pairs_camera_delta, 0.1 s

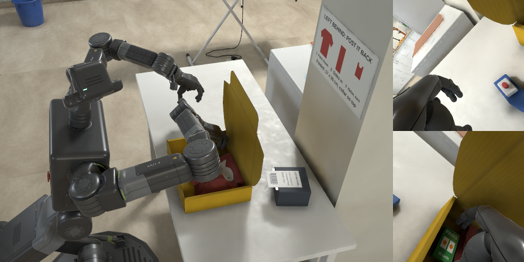R 53 60 1648, 1 75 66, 97 -18 18, 73, tips 15 3 125, 24 91 125, 7 91 125, -10 40 66, -21 39 59. L -28 -130 1801, -3 66 75, -97 17 -19, 51, tips 15 -14 125, 24 -80 126, 6 -80 125, -10 -40 66, -21 -39 59. Base. Camera 1187, 0 -75 -66

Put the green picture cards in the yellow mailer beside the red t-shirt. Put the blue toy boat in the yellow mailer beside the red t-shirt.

R: position x=-3 y=-20 z=-22 rotation rx=-0.1 ry=+0.0 rz=+0.0 thumb thumb_x=+0 thumb_y=+0 thumb_z=+0 index index_x=+0 index_y=+0 index_z=+0 middle middle_x=+0 middle_y=+0 middle_z=+0 ring ring_x=+0 ring_y=+0 ring_z=+0 little little_x=+0 little_y=+0 little_z=+0 | L: position x=+3 y=+4 z=-4 rotation rx=+0.1 ry=+0.0 rz=+0.0 thumb thumb_x=+0 thumb_y=+0 thumb_z=+0 index index_x=+0 index_y=+0 index_z=+0 middle middle_x=+0 middle_y=+0 middle_z=+0 ring ring_x=+0 ring_y=+0 ring_z=+0 little little_x=+0 little_y=+0 little_z=+0 | base forward=+0 left=+0 turn_left=+0.0
